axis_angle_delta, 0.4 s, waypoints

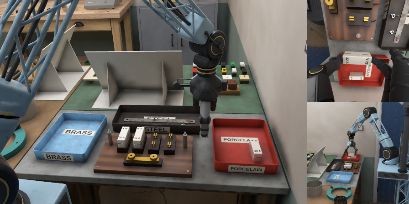R 574 -417 115, -1 1 -100, 100 5 -1, 77, tips 0 -53 176, 30 98 175, 0 47 178, -30 98 175. Camera -278 -450 686, 84 20 -50, 20 -98 -6

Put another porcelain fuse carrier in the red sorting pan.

position: 0.7 -12.1 -1.4; rotation: -0.43 -0.52 -0.74 1.2; gripper: 6.2; thumb: 0.0 2.7 -0.4; index: 0.0 -0.1 0.0; middle: 0.0 -4.2 -1.1; ring: 0.0 -0.1 0.0
